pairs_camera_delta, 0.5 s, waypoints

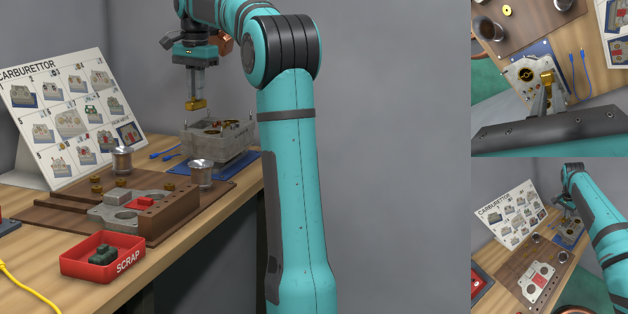R -98 -156 1720, 0 96 29, -80 -17 57, 11. Camera 539, 0 -95 -30

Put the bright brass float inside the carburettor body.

position x=+14 y=+39 z=+37 rotation rx=+0.1 ry=-12.0 rz=-3.6 grip=-2
